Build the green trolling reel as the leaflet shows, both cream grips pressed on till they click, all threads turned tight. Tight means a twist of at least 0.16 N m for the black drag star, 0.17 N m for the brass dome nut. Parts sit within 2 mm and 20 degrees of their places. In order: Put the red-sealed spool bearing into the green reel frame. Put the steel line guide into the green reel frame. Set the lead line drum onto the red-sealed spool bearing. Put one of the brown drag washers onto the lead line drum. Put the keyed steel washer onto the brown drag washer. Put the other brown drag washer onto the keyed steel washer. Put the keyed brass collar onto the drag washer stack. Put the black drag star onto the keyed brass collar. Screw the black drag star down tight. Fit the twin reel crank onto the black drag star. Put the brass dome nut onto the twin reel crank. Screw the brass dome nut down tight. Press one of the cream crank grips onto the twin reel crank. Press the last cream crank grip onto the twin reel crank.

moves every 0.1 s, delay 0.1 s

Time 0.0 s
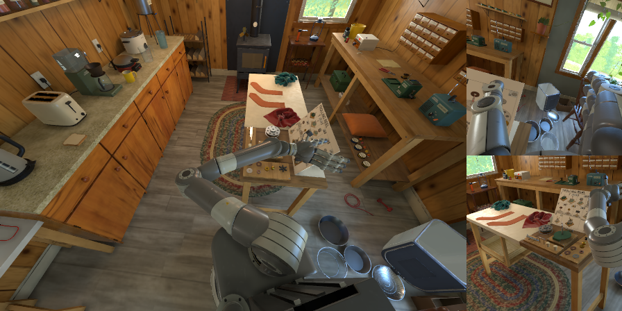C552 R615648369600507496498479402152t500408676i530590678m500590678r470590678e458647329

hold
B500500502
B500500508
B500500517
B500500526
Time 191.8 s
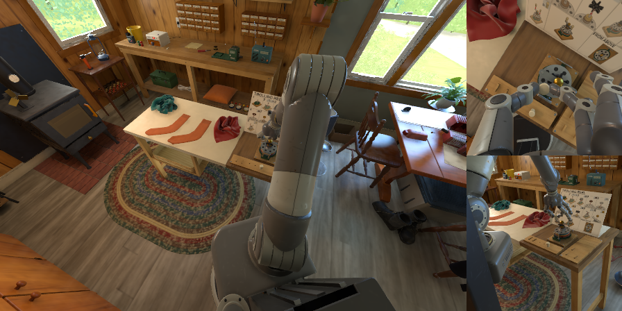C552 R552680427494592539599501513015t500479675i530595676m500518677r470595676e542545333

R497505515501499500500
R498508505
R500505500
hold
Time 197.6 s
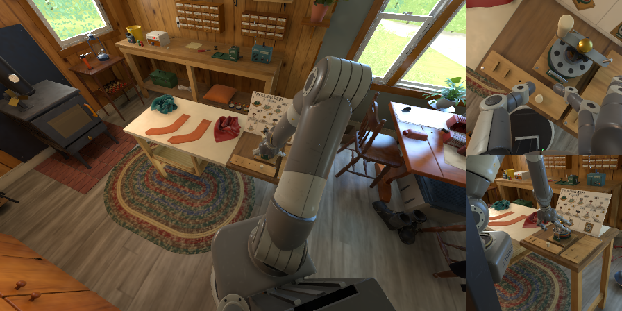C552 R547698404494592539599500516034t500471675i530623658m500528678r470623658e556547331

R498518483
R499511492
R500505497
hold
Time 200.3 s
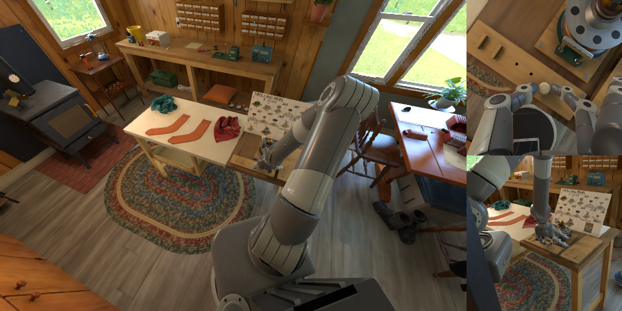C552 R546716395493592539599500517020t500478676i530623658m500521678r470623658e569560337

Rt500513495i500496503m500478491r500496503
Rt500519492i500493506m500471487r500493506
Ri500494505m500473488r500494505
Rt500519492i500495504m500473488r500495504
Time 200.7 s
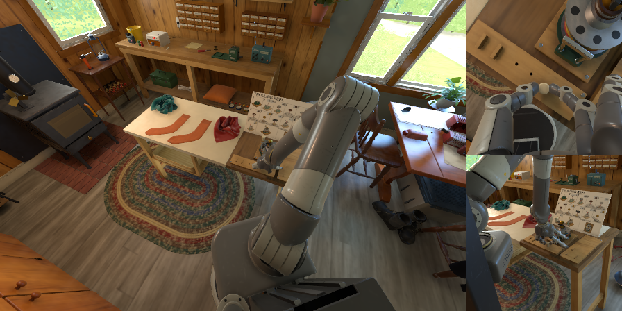C552 R546716395493592539599500517016t500479675i530616665m500518677r470616665e569560337

Ri500495503r500495503
Ri500496503r500496503
Rt500518493i500497502r500497502
Ri500495503r500495503
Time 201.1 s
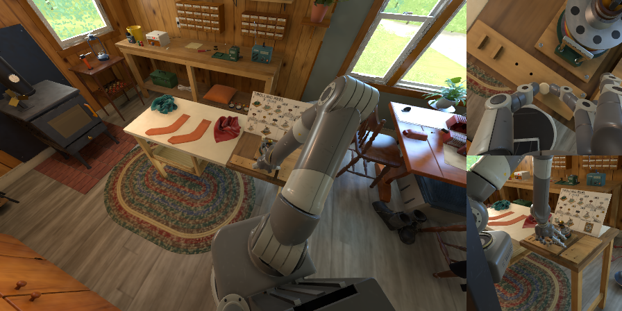C552 R546716395493592539599500517015t500479675i530610669m500518677r470610669e569560337

R500498500i500498501r500498501
R500494500i500498501r500498501
R502487503i500497502r500497502
R506480507
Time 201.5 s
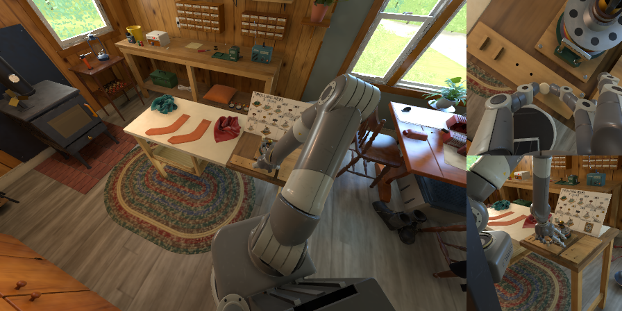C552 R546714395493592539599500517015t500480675i530606671m500518677r470606671e569559337

R513473514500499500500
R520466522500498500500
R525463527500497500500i500501499m500472487r500501499
R525463529499497500500
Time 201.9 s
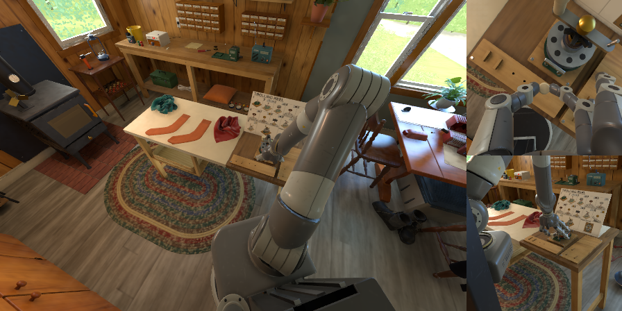C552 R553701403493592540598500519015t500480675i530603673m500518677r470603673e565551331

R526463530499497500500
R526463530500497500500i500498501r500498501
R528468530500497500500
R528475530500497500500i500496502r500497502
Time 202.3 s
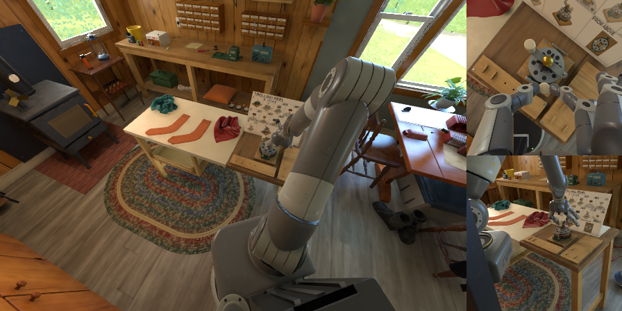C552 R565684416491592539597500523015t500480675i530603673m500518677r470603673e561545327

R522487525
R512502514501499499500
R504508505501499499500i500497501r500500499
R501505501
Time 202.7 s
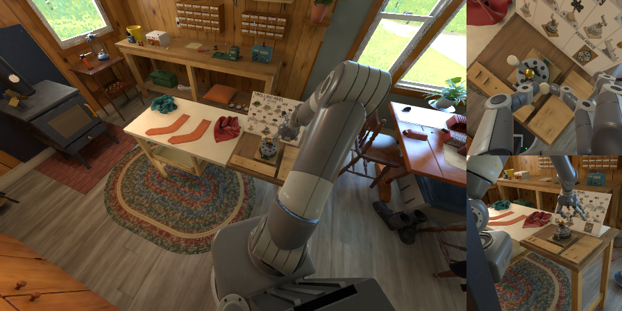C552 R572681424490592538597500526015t500480675i530600674m500518677r470601674e562548329

Ri500497501r500499500
Ri500497501r500496502
hold
hold
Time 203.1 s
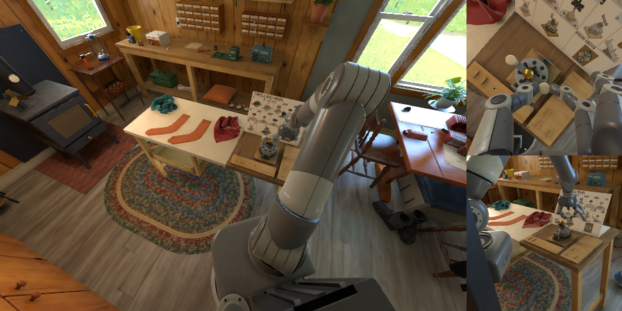C552 R573682424490592539597499526015t500480675i530595676m500518677r470598675e563549330

Rr500497501
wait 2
R499503500500500501500
R499507500
R500510500
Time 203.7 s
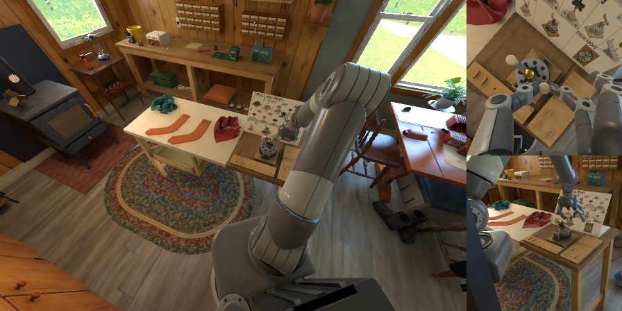C552 R572683424490592539597500526015t500480675i530595676m500518677r470595676e563549330

R500510500
R500508500
R500506500
R500503500
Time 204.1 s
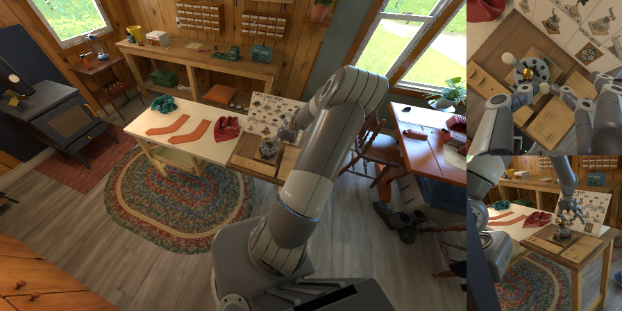C552 R572687425489592539597500526015t500480675i530595676m500518677r470595676e565552332

hold
hold
R500504500
R500508500499500500500
R500509500
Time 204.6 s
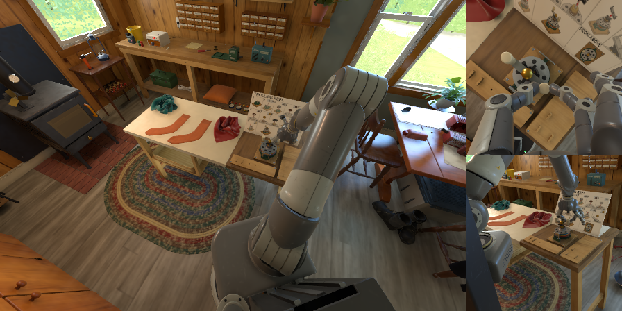C552 R572688425490592539597500526015t500480675i530595676m500518677r470595676e565552332

R500512500
R500512499
hold
hold
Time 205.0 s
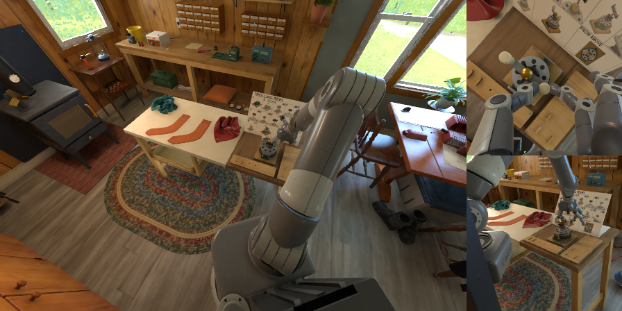C552 R573689425490592539597500526015t500480675i530595676m500518677r470595676e566553333

R500507500
R500503500
R499499500
R499497500
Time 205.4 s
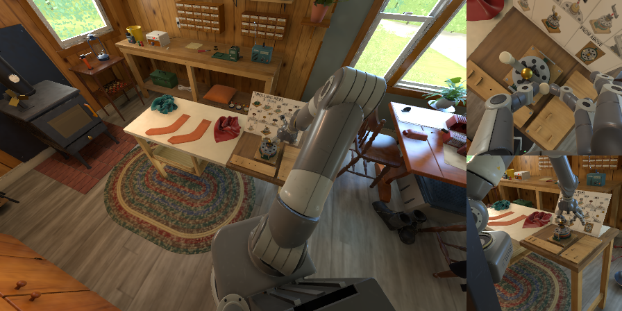C552 R572688425490592538597500526015t500480675i530595676m500518677r470595676e565552333

R500496500
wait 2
Rt500509497m500485495
Rt500500499m500499500
Rt500499500m500501500
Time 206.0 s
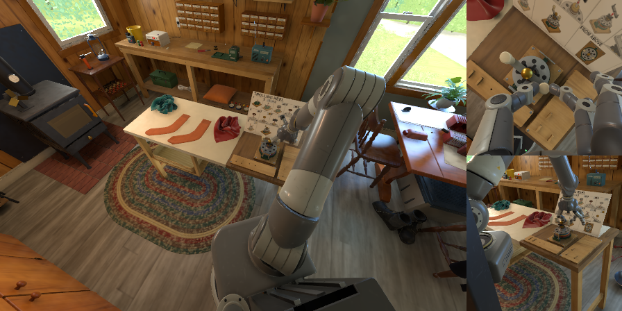C552 R572688424490592538597500526016t500479675i530595676m500518677r470595676e564552332

Rt500497500m500502500
R500500499t500497500m500503499
Rt500494500i500509496m500506500r500509496
Ri500517491m500506500r500519490
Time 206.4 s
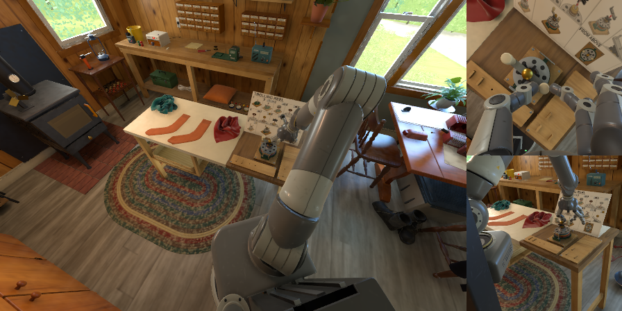C552 R572687425490592538597500526021t500476675i530595676m500521678r470595676e564552332

Rt500496500i500517490r500522486
Ri500516489r500518487
Rt500498500i500514490r500511491
Ri500511492r500507494
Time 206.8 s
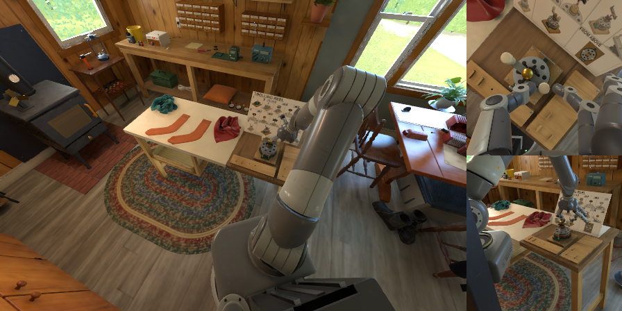C552 R572687425489592538597500526032t500472675i530613666m500527678r470617663e564552332

Ri500506495
Rm500501500r500503498
Ri500502498
hold
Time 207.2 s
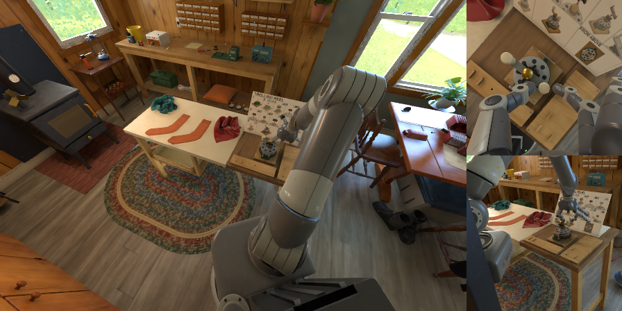C552 R572687425489592538597500526034t500470675i530622659m500527678r470625657e564552332

R499497500t500491500m500509500
R499490500t500482500m500517500
R497480498501503500500t500479500m500521500
R492469495501508500500t500484500
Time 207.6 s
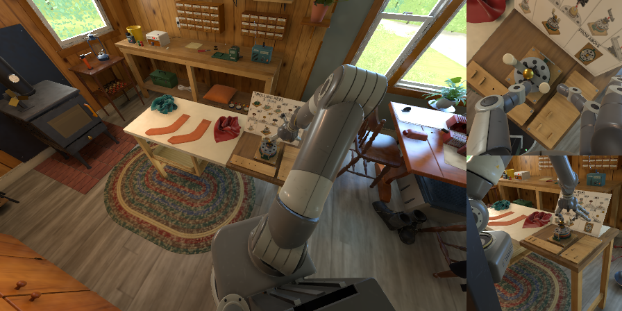C552 R572684424490592538597500525056t500460676i530622659m500539678r470625657e564551331

R486462492501512500500
R483458491501514500500
R483460490500514500500
R484464491500514500500
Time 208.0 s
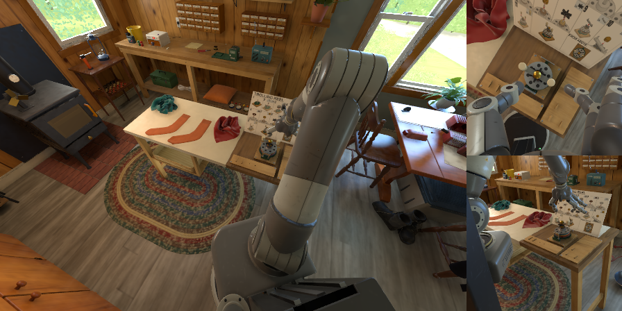C552 R567667421497591541600500507079t500448676i530622659m500550678r470625657e551540323

R487475493500511500500
R492490496500507500500
R497499498500504500500
hold
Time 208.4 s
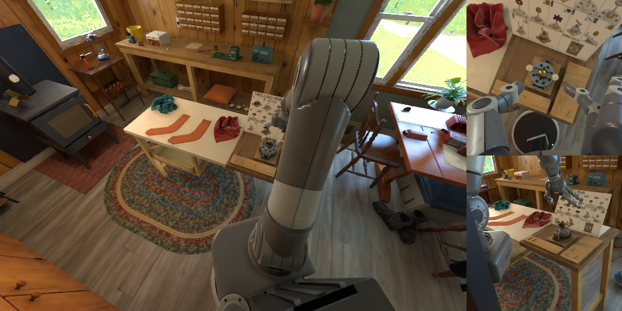C552 R562659418503591542600501492079t500448676i530622659m500550678r470625657e540534316

hold
hold
hold
hold
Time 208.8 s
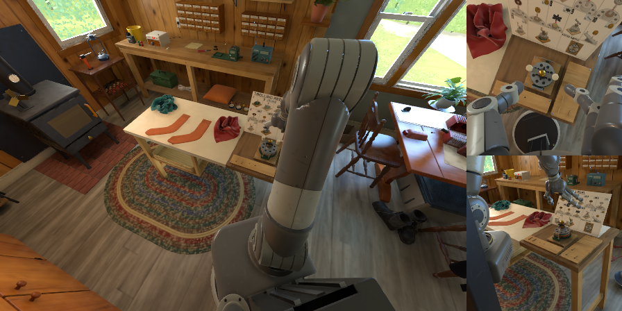C552 R562659418503591542600501492079t500448676i530622659m500550678r470625657e539534315

hold
hold
hold
hold
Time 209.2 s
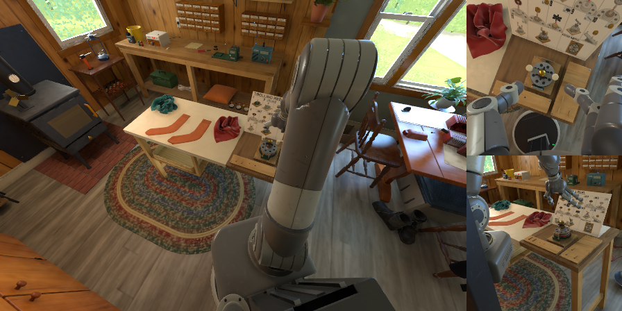C552 R562659418503591542600501492079t500448676i530622659m500550678r470625657e539534316

hold
hold
hold
hold
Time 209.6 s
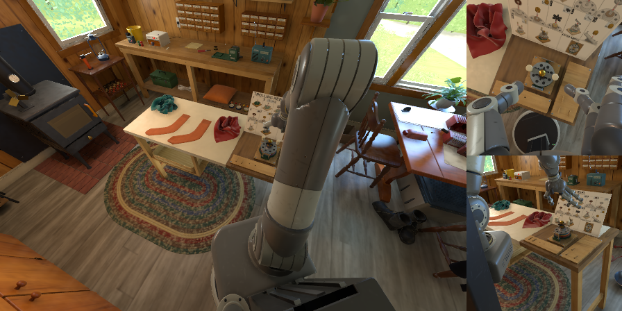C552 R562659418503591542600501492079t500448676i530622659m500550678r470625657e539534316

done
